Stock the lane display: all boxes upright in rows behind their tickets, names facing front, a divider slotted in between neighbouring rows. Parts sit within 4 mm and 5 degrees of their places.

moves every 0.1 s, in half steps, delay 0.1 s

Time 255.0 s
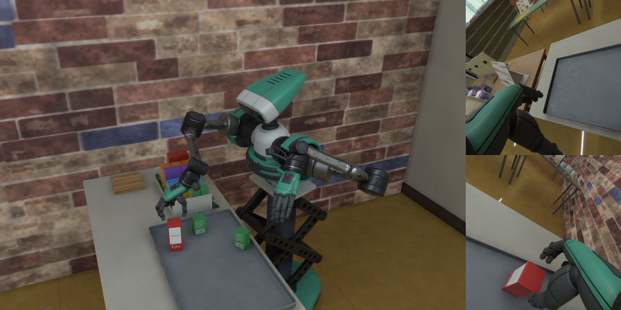C526 R440728594500600500401500484063t515507624i524586626m506586625r490540566l478539560e456671684 L540702564500600500548500588096t515512623i521394624m504394625r487393622l472396602e628691591

hold
R500500500
R502512501
R503532500500500497500
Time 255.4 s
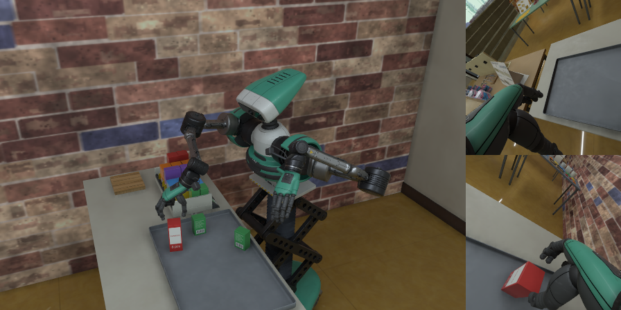C526 R440728594500600500401500483063t515507624i524586626m506586625r490540566l478539560e456671684 L540702564500600500548500588096t515512623i521394624m504394625r487393622l472396602e628691591

R503546500
R503546500
R502534501
R500516500
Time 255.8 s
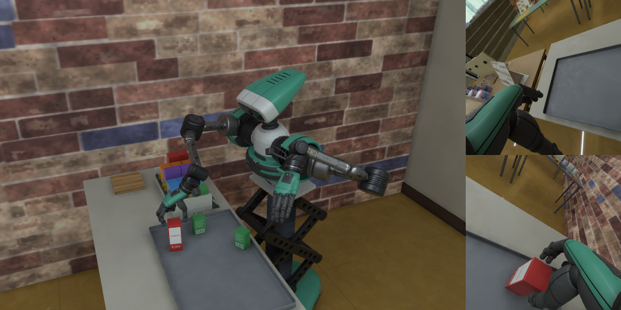C526 R441737594501600500401501483063t515507624i524586626m506586625r490540566l478539560e455676683 L540702564500600500548500588096t515512623i521394624m504394625r487393622l472396602e628691591

hold
hold
R502500501
Rt500505500i500496500m500495500
hold
